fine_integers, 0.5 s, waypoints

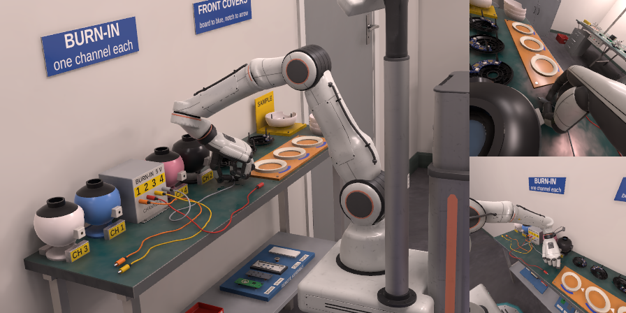R 549 -165 797, 13 -14 -98, -74 -67 0, 0, tips 25 52 153, 26 78 155, 9 62 94, -14 58 84, -30 57 76. Base. Camera -492 1557 1537, 49 -82 -31, -87 -49 -7
54916,-16496,79723,27914,-12459,2647,0,2467,5229,15292,2648,7843,15489,910,6167,9404,-1366,5778,8405,-3017,5743,7601,0,0,0

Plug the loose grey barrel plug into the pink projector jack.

54036,-15811,82321,27986,-11750,3207,29,2647,6428,14824,2822,6713,15033,914,6450,8849,-1421,6002,7982,-3017,5843,7301,21,0,-2
